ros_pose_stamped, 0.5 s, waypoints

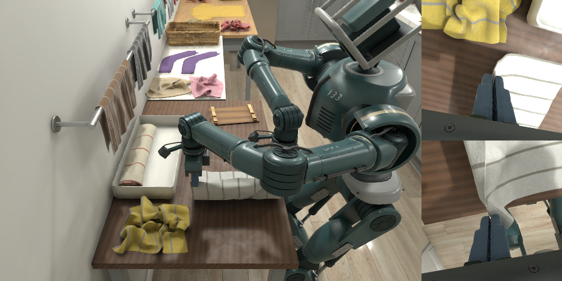R 267 147 151, 1 0 -100, 0 -100 0, 1. L 518 146 131, 1 1 -100, 0 -100 -1, 2. Base. Camera 459 842 819, 1 -80 -61, -100 0 -2
right_pose: {position: {x: 0.2674, y: 0.1473, z: 0.1511}, orientation: {x: -1.000, y: 0.001, z: -0.004, w: 0.001}}
right_gripper: {position: 0.0010}
left_pose: {position: {x: 0.5182, y: 0.1464, z: 0.1309}, orientation: {x: -1.000, y: -0.001, z: -0.004, w: 0.003}}
left_gripper: {position: 0.0023}
base: {forward: 0.0000, left: 0.0000, turn_left: 0.000}

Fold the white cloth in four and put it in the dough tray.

right_pose: {position: {x: 0.2658, y: 0.1227, z: 0.1494}, orientation: {x: -1.000, y: 0.001, z: -0.005, w: 0.001}}
right_gripper: {position: 0.0000}
left_pose: {position: {x: 0.5193, y: 0.1220, z: 0.1276}, orientation: {x: -1.000, y: 0.000, z: -0.005, w: 0.003}}
left_gripper: {position: 0.0000}
